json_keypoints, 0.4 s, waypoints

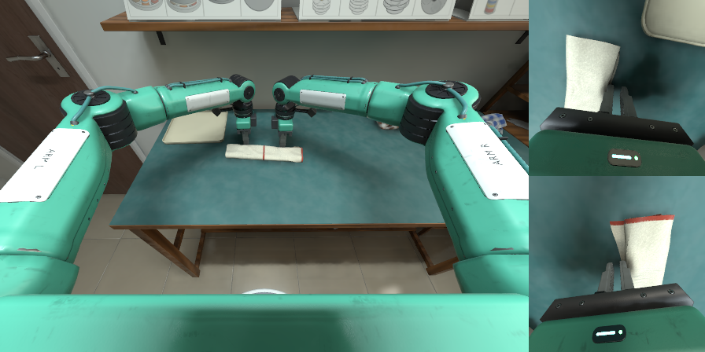R 705 -72 799, -4 0 -100, -100 -2 4, 12. L 720 72 797, -4 -1 -100, 100 3 -4, 13. Base. Head 0 50. Camera 133 0 1287, 64 0 -77, 0 -100 0
{"right": {"points": [709.6, -71.7, 919.1, 721.4, -71.2, 798.6, 689.0, -72.0, 799.8]}, "left": {"points": [724.4, 72.7, 917.4, 736.4, 72.1, 796.9, 703.3, 71.1, 798.1]}, "base": [0.0, 0.0, 0.000], "head": [-0.002, 0.874]}

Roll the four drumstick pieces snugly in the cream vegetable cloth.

{"right": {"points": [694.5, -72.1, 918.9, 706.3, -71.4, 798.4, 673.8, -72.2, 799.6]}, "left": {"points": [708.1, 72.2, 918.1, 720.0, 71.7, 797.5, 686.8, 70.6, 798.8]}, "base": [-0.1, 0.0, 0.000], "head": [-0.002, 0.871]}
